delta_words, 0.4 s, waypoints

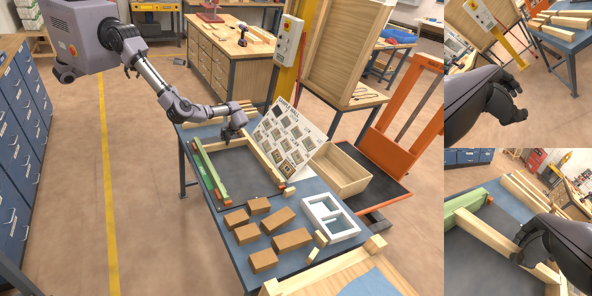R 86 847 1086, 2 100 -6, -40 6 91, 18, tips 15 29 125, 22 62 125, 5 62 125, -12 43 55, -28 40 51. L -554 733 1599, 0 100 0, -92 0 -40, 35, tips 15 -22 124, 23 -72 125, 5 -72 125, -11 -40 66, -27 -38 59. Base. Camera 894, 5 64 77, 100 -8 0

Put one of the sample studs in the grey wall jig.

R up 11 tipaway 0 open 12t500495500i501506500m500506500r500499505l501498505 L right 0 tipaway 0 open 1t501501500i500501500m500500500r500500500l500500500 B500500500
